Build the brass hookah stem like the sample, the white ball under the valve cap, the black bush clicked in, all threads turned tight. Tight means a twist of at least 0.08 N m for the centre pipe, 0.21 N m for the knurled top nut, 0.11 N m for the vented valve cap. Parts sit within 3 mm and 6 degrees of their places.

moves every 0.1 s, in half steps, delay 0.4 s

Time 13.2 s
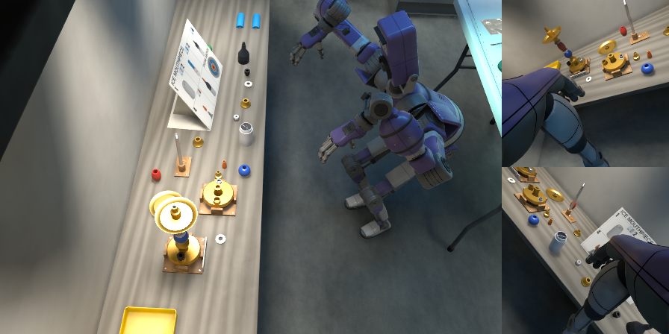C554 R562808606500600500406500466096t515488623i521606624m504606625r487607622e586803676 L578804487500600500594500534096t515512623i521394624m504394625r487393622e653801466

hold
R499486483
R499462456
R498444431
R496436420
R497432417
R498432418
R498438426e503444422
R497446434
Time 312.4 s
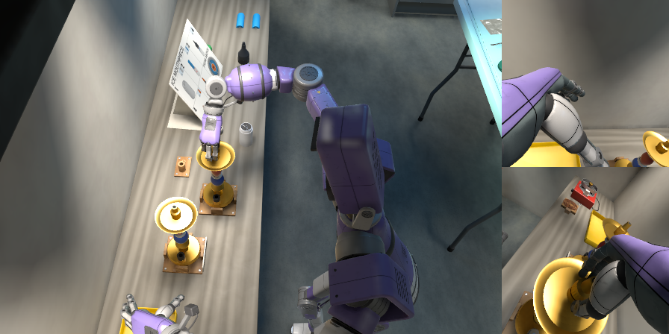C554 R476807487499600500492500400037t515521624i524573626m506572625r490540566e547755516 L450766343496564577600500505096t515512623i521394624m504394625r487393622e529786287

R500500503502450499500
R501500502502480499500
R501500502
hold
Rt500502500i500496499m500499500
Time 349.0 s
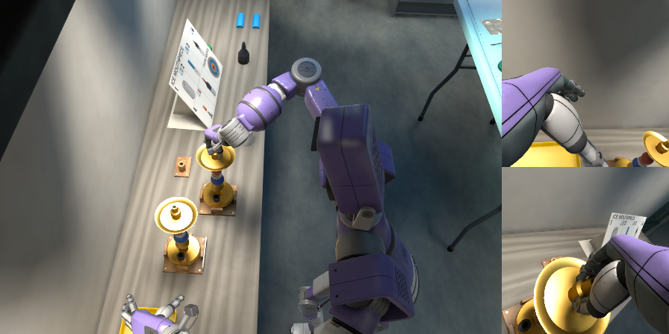C554 R475809487500600501445499583023t515525624i524562625m507564625r490540565e546748514 L450767343496564577600500505096t515512623i521394624m504394625r487393622e529786287

R500500500500560500500t503526492i498488496m499486494r500500497
R500500500500564500500t505529490i497487495m498484493
R503500500500566500500t509528490i498488496r500501498
R503500500500566500500t512528490i497489496r500501498
R506500501500566500500t515527490m500483492
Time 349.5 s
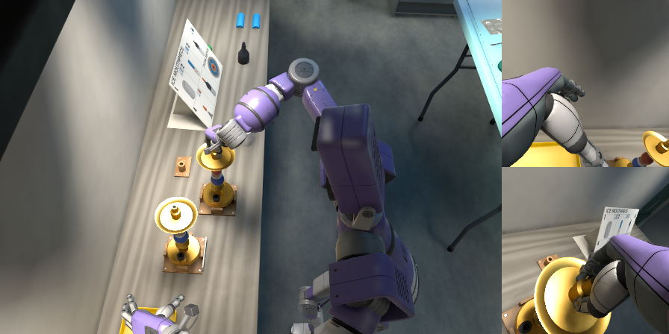C554 R475809487500600501457499590021t513527624i524561625m507564625r490540561e543747512 L450767343496564577600500505096t515512623i521394624m504394625r487393622e529786287

R506500501500566500500e464498472
R504500499500566500500t516527490r500501499
R504500499500562500500e470488470
R500500500500544500500t516527490i497486494m499486493r500502499
hold
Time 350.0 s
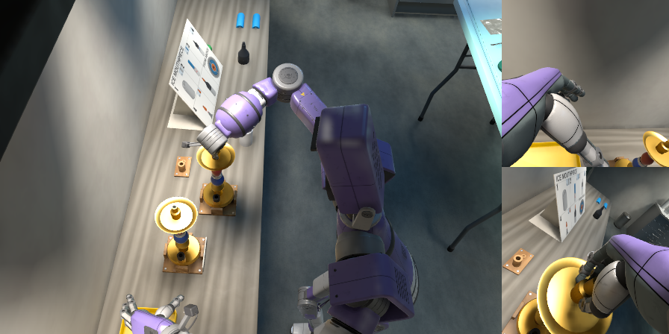C554 R475809487500600501513499599018t506529623i525559625m505564625r490541557e531746505 L450767343496564577600500505096t515512623i521394624m504394625r487393622e529786287

Rt518527490i496484494m499487494
hold
Rt516523492i497486495m500490495
Rt507510498i499494498m501496499
Rt500499500i501500500m501501500
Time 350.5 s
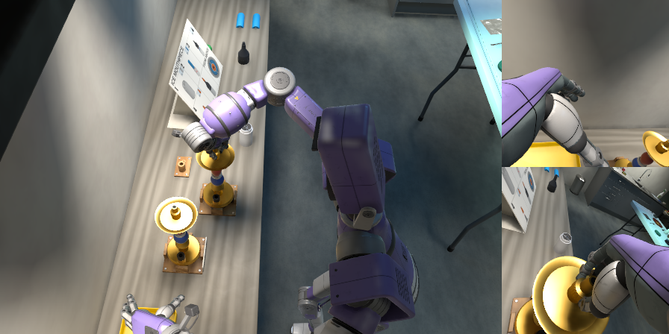C554 R476809487500600501552499585017t507529623i525562625m506561624r490543556e526745500 L450767343496564577600500505096t515512623i521394624m504394625r487393622e529786287

Ri500501500m500502500
R496500501498498501500t500498500i499501500m500503500
R496500501500468500500t501498500i499502500m500503500
R497500502500430500500t501495500i499505499m500505500e530490522
R498500501500400500500t505492501i499508500m501508500r500498505
R500498500499386498500t507494501m501508500r500499505
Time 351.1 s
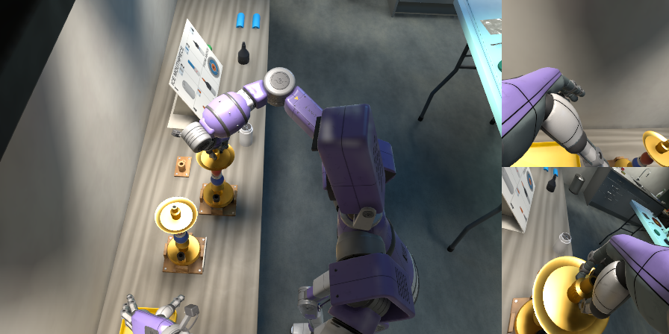C554 R476809487500600501553499585020t506528623i526564625m505562624r490543555e525745499 L450767343496564577600500505096t515512623i521394624m504394625r487393622e529786287

R500498500499386498500t506498502m501505501r500499506e580510555
R500500500500398500500t504501501i500501500r500499505e580530552
R502500499500432500500r500499505
R500498500500470500500r500499504
Rt501500500
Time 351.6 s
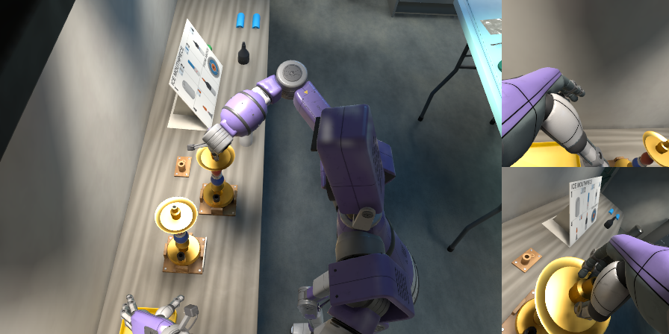C554 R475809487500600501482499598037t512520624i524572625m506572625r490542560e535744507 L450767343496564577600500505096t515512623i521394624m504394625r487393622e529786287

hold
Rt501502500i500499500m500498500
R501500502t500505500i500495500m500495500
Rt500505500m500495500
Rt500505500i500495500m500495500
